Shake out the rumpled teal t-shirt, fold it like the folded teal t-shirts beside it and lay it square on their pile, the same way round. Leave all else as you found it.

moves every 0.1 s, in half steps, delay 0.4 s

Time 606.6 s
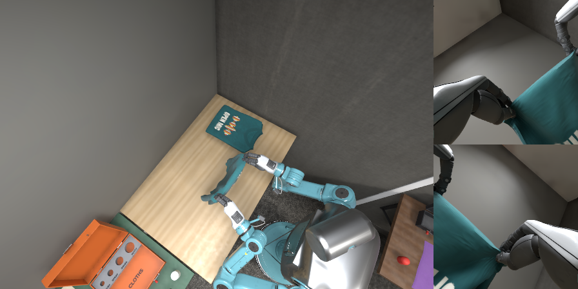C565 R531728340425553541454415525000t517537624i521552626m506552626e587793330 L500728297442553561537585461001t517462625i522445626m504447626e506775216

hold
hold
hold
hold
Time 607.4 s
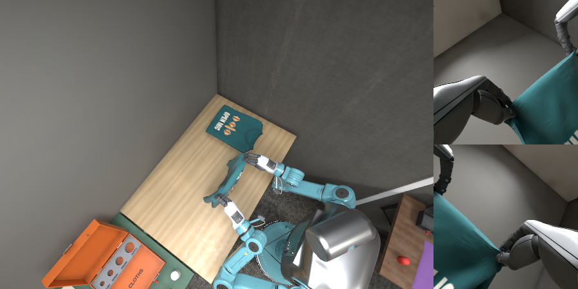C565 R531728340425553541454415525000t517537624i521552626m506552626e587793330 L500728297442553561537585461001t517462625i522445626m504447626e506775216

hold
hold
hold
hold
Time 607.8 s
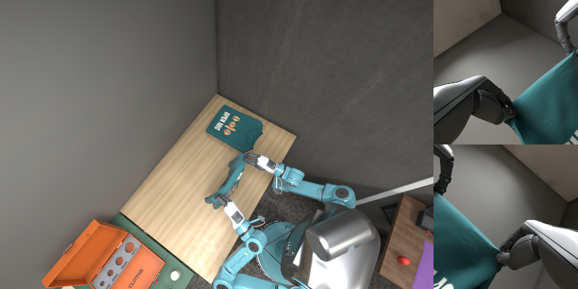C565 R531728340425553541454415525000t517537624i521552626m506552626e587793330 L500728297442553561537585461001t517462625i522445626m504447626e506775216

hold
hold
hold
hold
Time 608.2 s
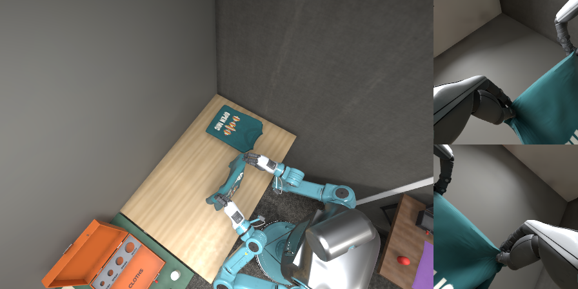C565 R531728340425553541454415525000t517537624i521552626m506552626e587793330 L500728297442553561537585461001t517462625i522445626m504447626e506775216

hold
hold
hold
hold
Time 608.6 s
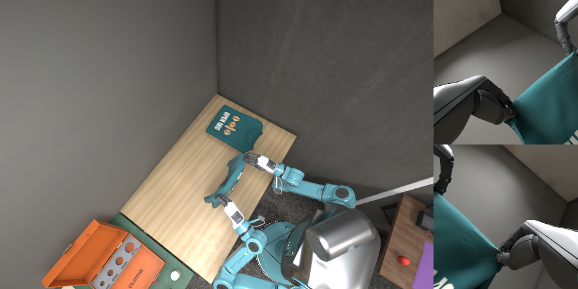C565 R531728340425553541454415525000t517537624i521552626m506552626e587793330 L500728297442553561537585461001t517462625i522445626m504447626e506775216

hold
hold
Re514490535
Re529478571
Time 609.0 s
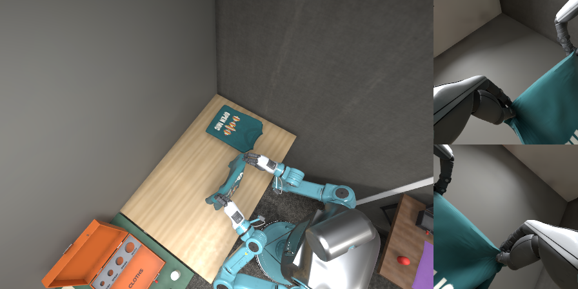C565 R531728340425553541454415525000t517537624i521552626m506552626e587793330 L500728297442553561537585461001t517462625i522445626m504447626e506775216

Re538466588
R500500500e542458584
Re544452578
Re545446572
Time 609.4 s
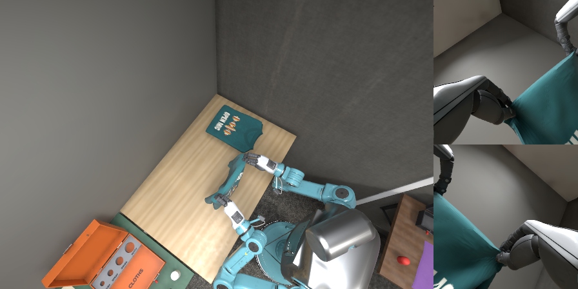C565 R531728340425553541454415525000t517537624i521552626m506552626e588792333 L500728297442553561537585461001t517462625i522445626m504447626e506775216

Re545442566
Re547438558
Re548434550
Re546432544
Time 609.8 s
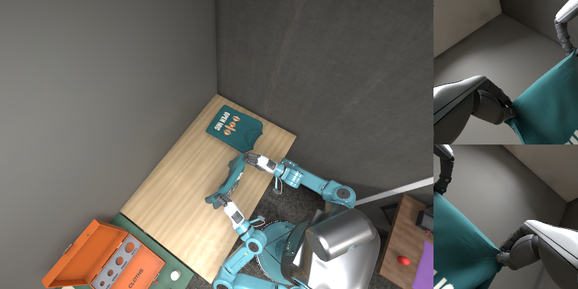C565 R531727340425553541454415525000t517537624i521552626m506552626e596783351 L500727297442553561537585461001t517462625i522445626m504447626e506775216

Re542432536
Re543428530
Re541426522
Re539428516
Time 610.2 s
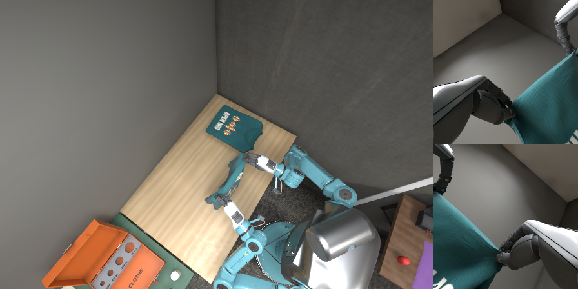C565 R531728340425553541454415525000t517537624i521552626m506552626e606770363 L500727297442553561536585461001t517462625i522445626m504447626e506775216

Re536432510
Re534430504
Re536430502
Re532430495
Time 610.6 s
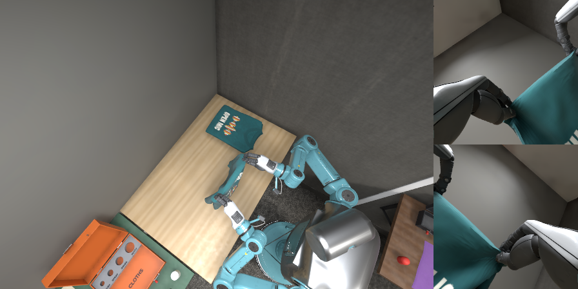C565 R531728340425553541454415525000t517537624i521552626m506552626e615755370 L500728297442553561537585461001t517462625i522445626m504447626e506775216

R504500496e526440491 L502500496
R509502488498498496500 L509502486496500498500
R511504480496498492500 L511504478494500494500
R513502477496498490500 L513500477494500494500
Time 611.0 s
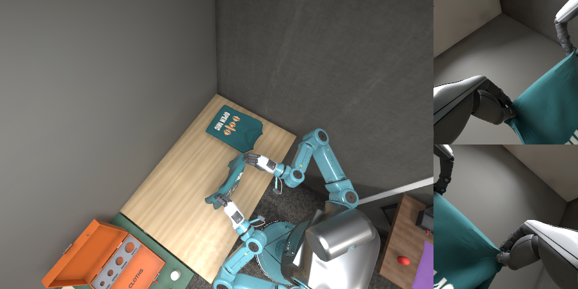C565 R531728340425552541454415525000t517537624i521552626m506552626e622740371 L500728297442553561537585461001t517462625i522445626m504447626e506775216

R513502475496498492500 L515502475492500494500
R513502477494498492500 L515502475492500494500
R513502477494496492500 L513504477492500494500
R513502475496496492500 L513502477494500494500
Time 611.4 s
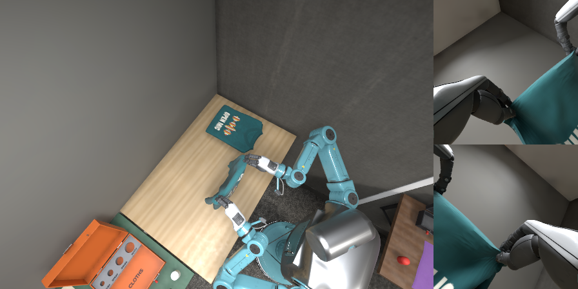C565 R532728338427555539451417526000t517537624i521552626m506552626e625732370 L501728294443556560538583459001t517462625i522445626m504447626e506774215

R513502475496498490500 L515502475494500494500
R513502477496498490500e496480490 L515502475492500494500
R513502479496498492500 L513502475492500494500
R513504477494498492500 L513502477492500494500e493480488
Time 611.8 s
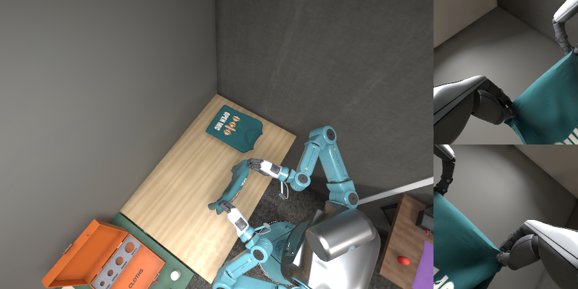C565 R535729333429561536446421528000t517537624i521552626m506552626e624729369 L504729289446562557542579455001t517462625i522445626m504447626e505772215

R511502476494498492500 L513502477494500494500e493474482
R513502477496498492500 L513502475494500494500e495476482
R513502477496498492500 L513504477492500494500e495476484
R513502477496498492500 L515502477492500494500e495476484
